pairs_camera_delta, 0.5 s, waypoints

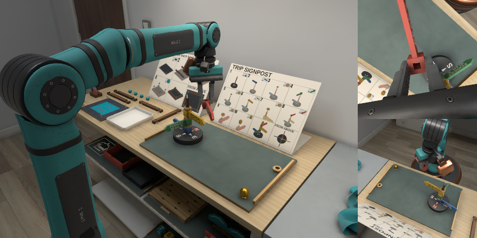R 98 -67 933, 5 94 34, -99 8 -7, 26. Camera 624, -3 -88 -47

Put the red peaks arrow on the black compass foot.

position x=-49 y=-47 z=+48 rotation rx=-2.1 ry=-59.7 rz=-31.4 grip=-12
